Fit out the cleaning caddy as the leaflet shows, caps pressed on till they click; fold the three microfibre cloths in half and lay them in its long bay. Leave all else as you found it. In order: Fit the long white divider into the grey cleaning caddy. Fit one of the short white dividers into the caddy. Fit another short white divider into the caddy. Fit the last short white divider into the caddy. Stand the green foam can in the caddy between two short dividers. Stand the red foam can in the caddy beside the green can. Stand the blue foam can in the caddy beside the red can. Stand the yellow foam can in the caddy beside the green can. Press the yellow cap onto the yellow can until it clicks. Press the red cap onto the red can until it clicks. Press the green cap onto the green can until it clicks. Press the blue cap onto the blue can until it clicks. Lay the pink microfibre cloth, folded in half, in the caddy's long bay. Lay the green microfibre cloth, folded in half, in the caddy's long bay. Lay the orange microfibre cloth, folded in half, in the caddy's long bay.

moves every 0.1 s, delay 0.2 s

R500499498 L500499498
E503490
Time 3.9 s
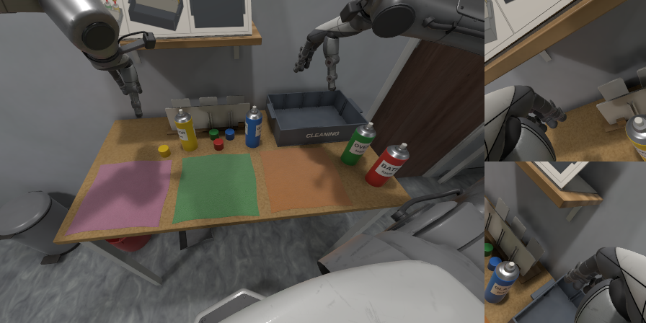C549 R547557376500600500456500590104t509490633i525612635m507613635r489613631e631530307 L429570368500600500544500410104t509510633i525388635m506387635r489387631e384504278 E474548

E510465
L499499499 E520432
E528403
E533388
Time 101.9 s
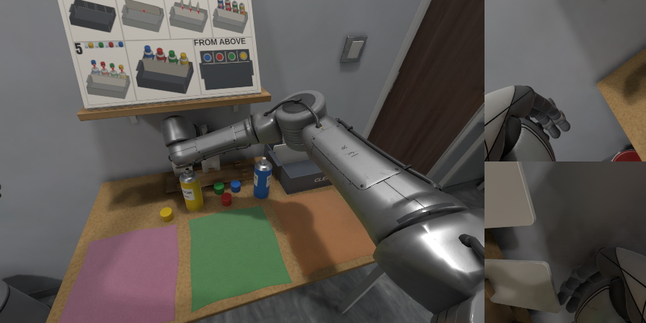C538 R477606405570569519474500597028t515528634i525572635m506573635r489573631e532547344 L376572307487599494539499408069t512492634i525407635m506407635r489406631e351516210 E485538

R488503495501500499500
R490503497501500498500
R493502498
R496501498
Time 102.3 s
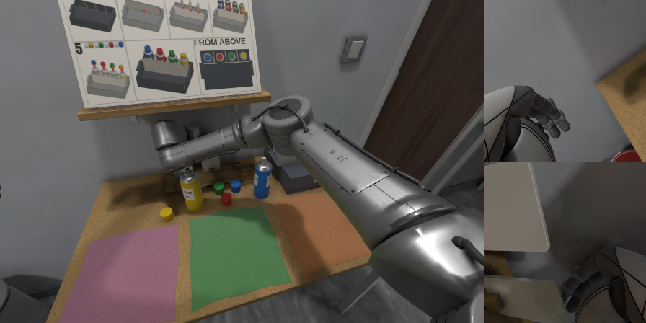C538 R472608404572567519474500597028t515528634i525572635m506573635r489573631e525549343 L376572307487599494539499408069t512492634i525407635m506407635r489406631e351516210 E485538

R499500498
hold
hold
hold
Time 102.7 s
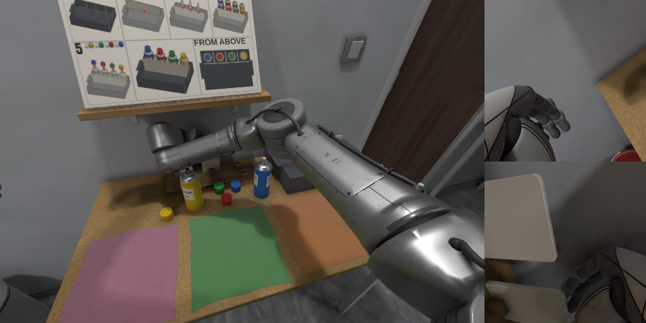C538 R471608404572567519474500597028t515528634i525572635m506573635r489573631e524550342 L376572307487599494539499408069t512492634i525407635m506407635r489406631e351516210 E485538

Rt500502500i500497500m500497500r500496500
Rt501504500i500496500m500495500r500495500
Ri500495500r500495500
Rt501503500i500495500m500495500r500495500
Rt500503500i500495500m500495500r500495500
Ri500495500m500495500r500495500
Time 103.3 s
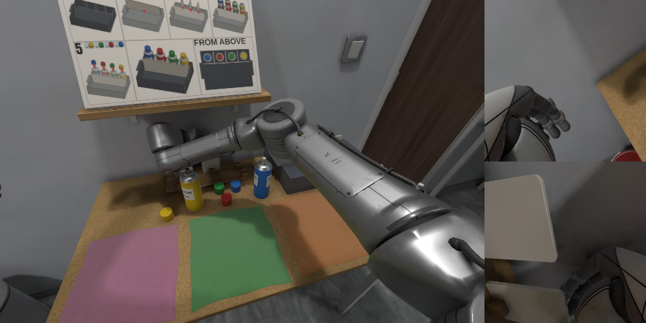C538 R471608404572567519474500597019t516532634i525567635m506567635r489568631e524550342 L376572307488599494539499408069t512492634i525407635m506407635r489406631e351516210 E485538

Rt500503500i500495500m500495500r500495500
Rt500503500i500495500m500495500r500495500
Rt501503500i500495500m500495500r500494500
Rt501504500i500495500m500495500r500494500
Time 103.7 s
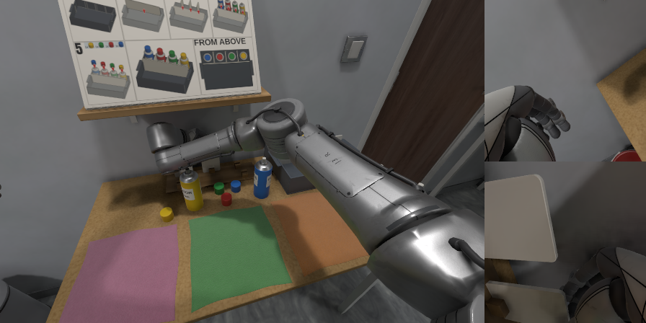C538 R471608404572567519474500597011t516535634i525562635m506562635r489562632e524550342 L376572307488599494539499408069t512492634i525407635m506407635r489406631e351516210 E485538

Ri500495500m500495500
Rt501504501
Rt500507498i499496498m500499499r500497500
Rt502521492i497489495m500496497r500497500
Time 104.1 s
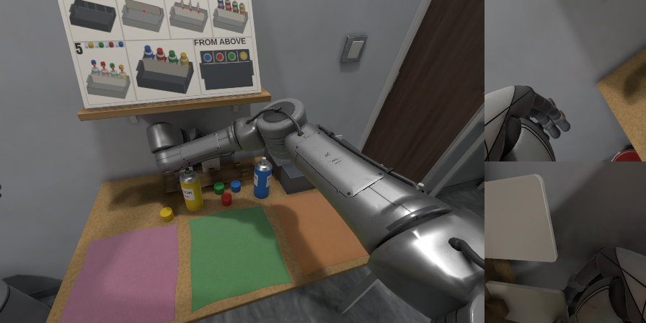C538 R471608404572567519474500597003t516538634i526557636m506556636r489556632e524550342 L376572307488599494539499408069t512492634i525407635m506407635r489406631e351516210 E485538

Rt504533483i495482490m499491494
Rt504534483i495480490m499489494
Rt504534483i494479490m499487494r500499500
Rt504533483
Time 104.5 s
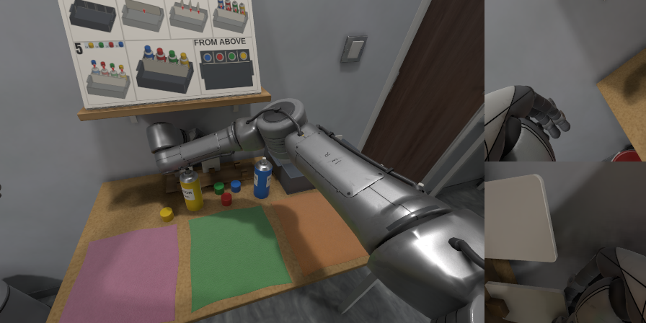C538 R471608404572567519474500597000t517541633i527556635m506557635r489553632e524550342 L376572307488599494539499408069t512492634i525407635m506407635r489406631e351516210 E485538

Rt504533484
Rt504534483
Rt504534483
Rt504534483
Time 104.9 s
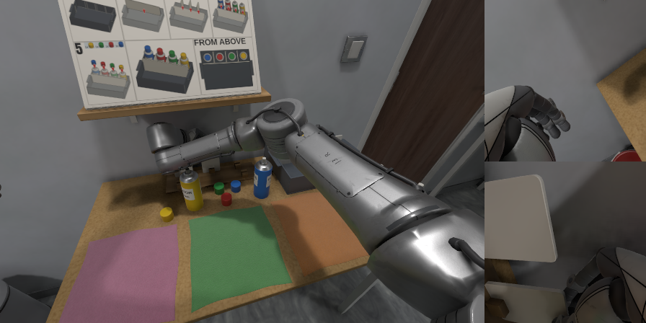C538 R471608404572567519474499597000t517541633i526556636m507556636r489552632e524550342 L376572307488599494539499408069t512492634i525407635m506407635r489406631e351516210 E485538

R502497500t504534483
R502495500t504534483
R502494499t504534483
R502493499t504534483m499488493
R502493499500500499500t504534483
R501493499t504534483
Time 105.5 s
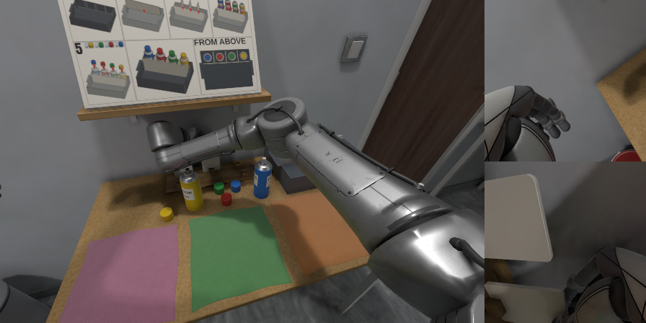C538 R471606404571567519474499597000t517541633i526556636m507556636r489552632e524549342 L376572307488599494539499408069t512492634i525407635m506407635r489406631e351516210 E485538

R501493499t504534483
R502493499t504534483
R502494499t504534483
R502494499t504534483
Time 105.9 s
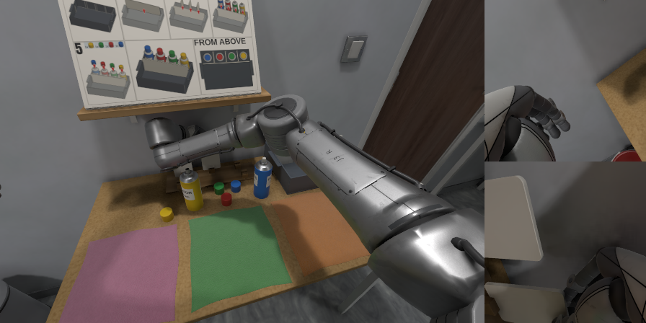C538 R471604404572566520474500597000t517541633i526556636m508556635r489552632e524547342 L376572307488599494539499408069t512492634i525407635m506407635r489406631e351516210 E485538

R502495499t504534483
R501496499t504534483
Rt504533483m498487493
Rt504533483
